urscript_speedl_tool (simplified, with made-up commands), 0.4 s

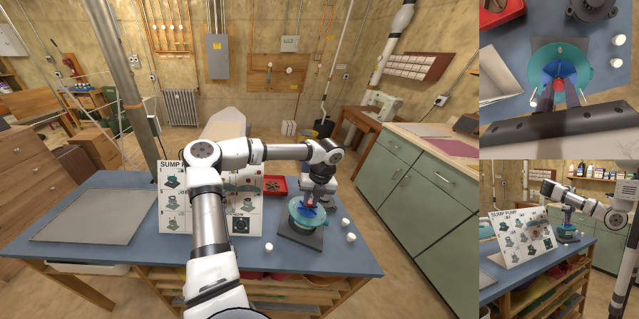R 263 476 398, 0 100 0, 99 0 -17, 21. Base. Camera 629, 0 57 82, 100 0 0

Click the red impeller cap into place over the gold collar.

speedl(in_tool([-0.002, -0.001, 0.014, 0.00, 0.00, 0.00]), a=5)
rq_move(255)
set_base([0.000, 0.000, 0.000])
